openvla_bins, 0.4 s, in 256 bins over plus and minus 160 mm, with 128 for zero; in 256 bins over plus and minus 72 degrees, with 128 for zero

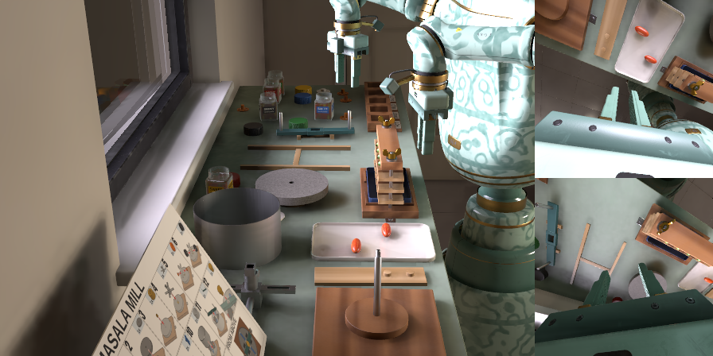R 206 -253 1875, 4 92 38, 54 30 -78, 51. L 311 -64 1433, 3 91 41, -8 -41 91, 20. Base. Camera 774, -4 -92 -40

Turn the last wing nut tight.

122 107 176 129 153 139 118 128 128 128 128 128 128 46 128 128 128
